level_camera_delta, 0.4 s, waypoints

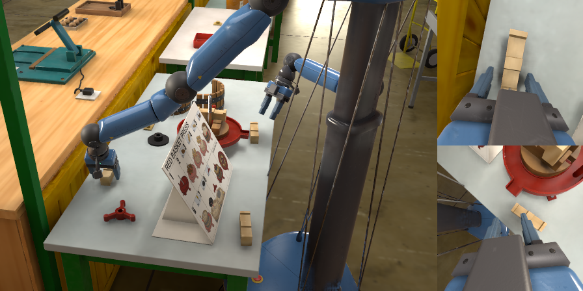R 219 877 1659, -40 84 -37, -68 -1 73, 46. L -364 972 1359, 2 93 38, 100 0 -6, 70. Base. Camera 1761, 2 53 85, 100 -3 0

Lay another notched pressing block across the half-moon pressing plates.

L500500500500500500449 B500500500
